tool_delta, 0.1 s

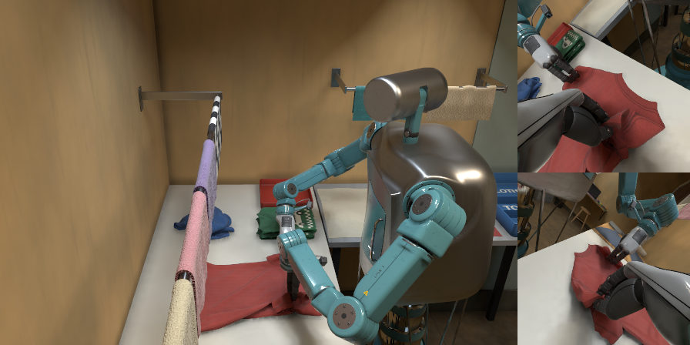R 103 952 1276, 0 99 -14, -6 -14 -99, 0, tips 16 40 123, 22 55 125, 4 54 124. L 109 952 1082, 0 95 -30, 0 -30 -95, 0, tips 16 -43 123, 21 -57 125, 4 -56 124. Base. Camera 986, 0 45 89, 100 0 0

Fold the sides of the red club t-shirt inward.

R500500500500500500501t502521491i498486494m501496498 L500496499499500500500t500501500i499502500m500498501 B500500500
